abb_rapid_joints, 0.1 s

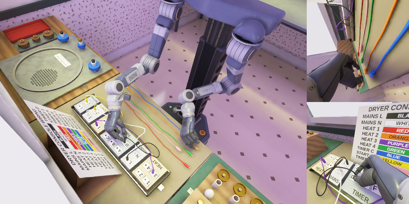R joints -14 40 2 58 33 -57 8, 630 56 83, -10 63 -77, 99 17 0, 0, tips 16 37 124, 16 53 126, 6 45 63, -10 42 57, -22 41 51. L joints -2 -14 -18 106 -67 -75 15, 374 295 33, -7 82 -57, -99 -11 -4, 12, tips 14 -28 124, 15 -66 126, 7 -44 74, -10 -40 66, -21 -39 60. Torso joints 575. Base. Camera 883 437 920, -47 -41 -78, -71 70 7
T_ROB_R: MoveAbsJ [-13.8,40.0,1.5,58.0,33.5,-57.3,8.5], vmax, fine, tool0;
T_ROB_R: g_MoveTo 0.0;
T_ROB_R: Set_thumb [15.7,37.3,124.2];
T_ROB_R: Set_index [16.3,53.4,125.5];
T_ROB_R: Set_middle [6.2,44.5,63.4];
T_ROB_R: Set_ring [-10.3,41.6,56.6];
T_ROB_R: Set_little [-21.7,41.2,51.4];
T_ROB_L: MoveAbsJ [-1.5,-13.8,-18.2,105.5,-66.8,-74.8,14.5], vmax, fine, tool0;
T_ROB_L: g_MoveTo 11.9;
T_ROB_L: Set_thumb [14.5,-28.2,124.0];
T_ROB_L: Set_index [15.0,-66.3,125.8];
T_ROB_L: Set_middle [6.6,-43.9,74.2];
T_ROB_L: Set_ring [-9.7,-40.3,66.2];
T_ROB_L: Set_little [-20.9,-38.8,59.8];
Set_torso [575.0];
Set_base [0.0,0.0,0.0];

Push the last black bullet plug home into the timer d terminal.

T_ROB_R: MoveAbsJ [-13.9,39.5,1.6,56.8,33.7,-56.1,7.6], vmax, fine, tool0;
T_ROB_R: Set_thumb [15.9,49.1,120.2];
T_ROB_R: Set_index [18.0,42.1,121.2];
T_ROB_R: Set_middle [6.2,45.0,62.9];
T_ROB_R: Set_ring [-10.5,42.8,55.8];
T_ROB_R: Set_little [-21.4,41.6,50.9];
T_ROB_L: MoveAbsJ [-1.5,-13.7,-18.2,105.4,-66.7,-74.8,14.4], vmax, fine, tool0;
T_ROB_L: g_MoveTo 11.8;
T_ROB_L: Set_thumb [14.6,-27.5,124.0];
T_ROB_L: Set_index [14.8,-66.2,125.8];
T_ROB_L: Set_middle [5.7,-44.0,73.7];
T_ROB_L: Set_ring [-9.7,-40.5,66.5];
T_ROB_L: Set_little [-20.7,-38.7,59.8];
